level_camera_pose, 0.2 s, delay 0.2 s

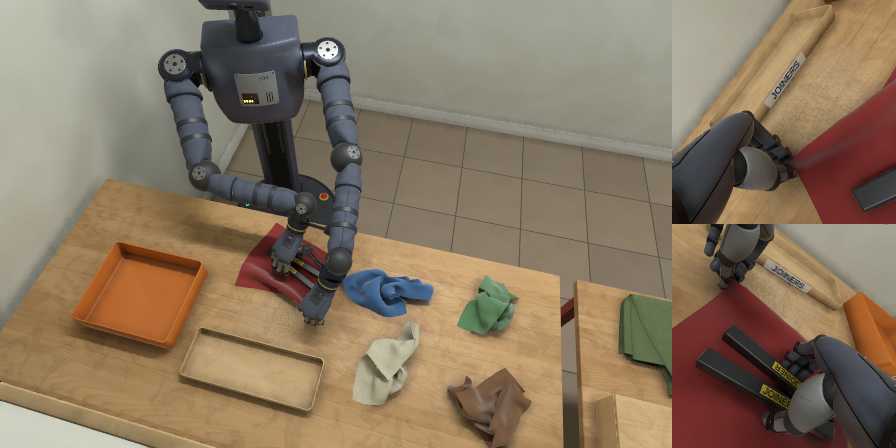R -149 1201 606, 0 100 0, -55 0 -83, 57, tips 15 9 125, 21 82 126, 4 80 125, -12 82 122, -28 79 109. L -84 1194 444, 0 100 0, 64 0 77, 0, tips 14 -37 126, 21 -51 126, 4 -50 126, -13 -47 121, -28 -49 109. Base. Camera 1219, -1 85 53, 100 1 0
R463800402500600500445500417057t500500500i500500500m500500500r500500500l500500500 L479799361500600500564500577000t500500500i500500500m500500500r500500500l500500500 B500500500

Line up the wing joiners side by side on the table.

R463800402500600500445500417050t500506500i500502500m500498500r500492500l500491500 Lt502480493i499512496m501505497
